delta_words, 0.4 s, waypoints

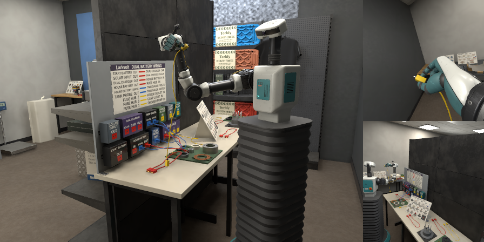R 10 -74 1290, 68 44 -58, -44 -39 -81, 5, tips 15 32 124, 16 58 125, 7 45 62, -10 43 56, -22 42 51. Base. Camera 1453, 0 21 98, 100 2 0

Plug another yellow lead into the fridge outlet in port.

R left 5 down 2 near 3 tipaway 0 close 5t501511497i502488496m500499501r500500500l500500500 B485500500
